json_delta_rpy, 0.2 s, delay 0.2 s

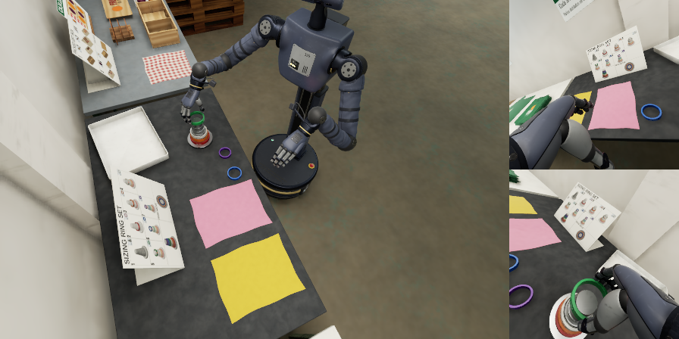R 565 -283 177, 3 20 -98, 100 -1 3, 75, tips 15 3 125, 21 93 126, 4 93 125, -13 89 122, -27 90 109. L 509 200 243, 17 -17 -97, -98 0 -17, 96, tips 15 12 123, 21 -106 124, 4 -106 125, -13 -107 122, -28 -104 102. Base. Camera 1117 493 1159, -44 -31 -85, -64 77 5

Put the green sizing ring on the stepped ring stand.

{"right": {"position": {"x": -1.9, "y": -1.2, "z": -21.1}, "grip": 0.63}}
